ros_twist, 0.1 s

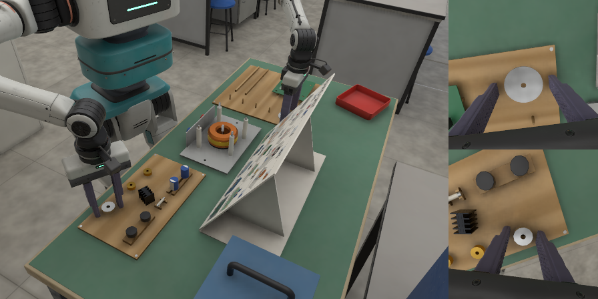R 414 -341 13, 0 0 -100, -25 -97 0, 45. L 485 306 12, 0 0 -100, 27 -96 0, 86. Base. Camera 973 -582 686, -49 58 -65, 73 68 5

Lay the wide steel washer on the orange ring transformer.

right_twist: {linear: {x: 0.000, y: 0.000, z: 0.000}, angular: {x: 0.00, y: 0.00, z: 0.00}}
right_gripper: {position: 0.045}
left_twist: {linear: {x: 0.000, y: 0.000, z: 0.000}, angular: {x: 0.00, y: 0.00, z: 0.00}}
left_gripper: {position: 0.059}
cmd_vel: {linear: {x: 0.000, y: 0.000}, angular: {z: 0.00}}
